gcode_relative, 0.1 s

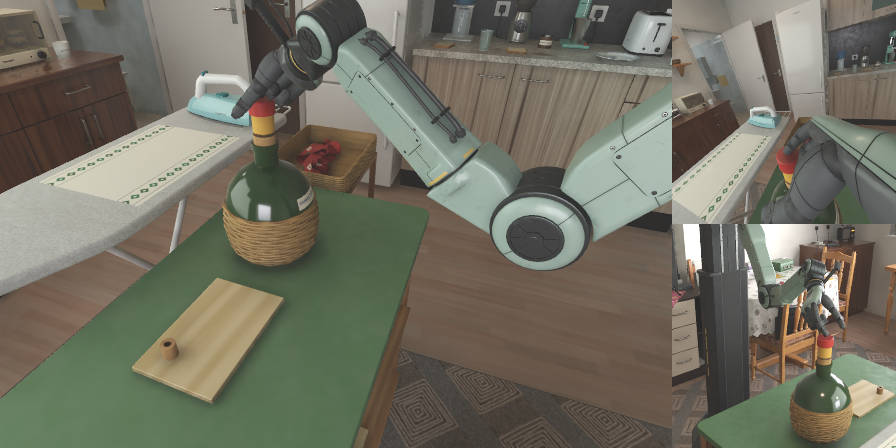R 777 -197 366, 73 7 -69, 10 -99 1, 55, tips 19 6 149, 22 107 150, 8 53 89, -14 49 80. Camera 380 417 588, 30 -77 -56, -93 -36 1

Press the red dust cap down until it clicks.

G91 G1 X0.0 Y0.7 Z-1.9 A0.0 B0.0 C0.0 S54.2
M100 (index) -0.3 -1.0 -0.1
